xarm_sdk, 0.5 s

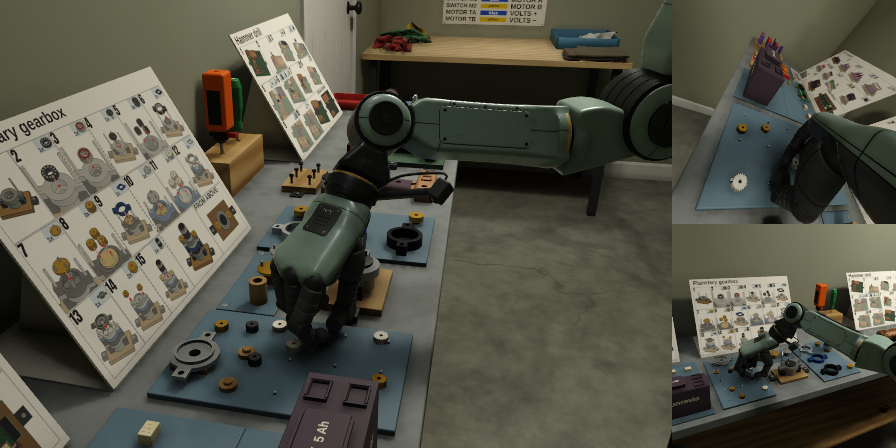R 642 56 9, 4 4 -100, 76 65 6, 2, tips 22 40 129, 25 68 131, 8 54 76, -13 51 68. Camera 753 659 437, -19 -89 -42, -98 21 0
arm.set_servo_cartesian([642.1, 56.3, 9.0, 176.7, -0.1, 130.3])
arm.set_gripper_position(12)
arm.move_thumb(22.5, 40.0, 129.0)
arm.move_index(24.6, 67.8, 130.8)
arm.move_middle(8.0, 53.6, 75.8)
arm.move_ring(-13.5, 51.5, 67.6)

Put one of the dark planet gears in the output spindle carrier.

arm.set_servo_cartesian([641.9, 56.1, 9.1, 176.7, -0.1, 130.3])
arm.set_gripper_position(72)
arm.move_thumb(22.4, 35.5, 128.9)
arm.move_index(23.6, 76.5, 130.8)
arm.move_middle(8.0, 52.1, 88.2)
arm.move_ring(-13.4, 48.0, 79.1)
